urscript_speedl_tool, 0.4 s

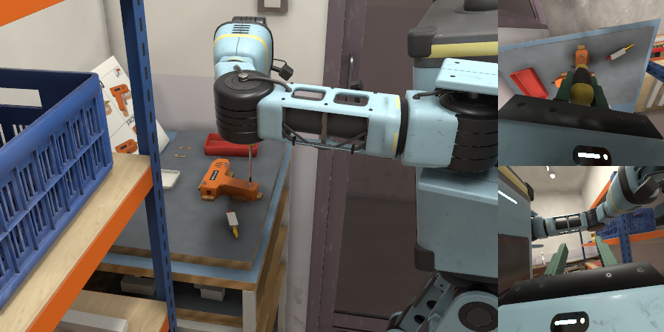R 191 436 991, -42 -48 -77, -87 -3 50, 52. L -1 491 1064, 0 100 -1, -54 -1 -84, 29. Base. Camera 1571, 0 49 87, 100 0 0

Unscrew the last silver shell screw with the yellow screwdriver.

speedl(in_tool([0.000, 0.000, 0.000, 0.00, 0.00, 0.00]), a=5) # right
rq_move(135) # right
speedl(in_tool([-0.001, 0.007, 0.015, 0.00, 0.01, -1.27]), a=5) # left
rq_move(255) # left
set_base([0.000, 0.000, 0.000])
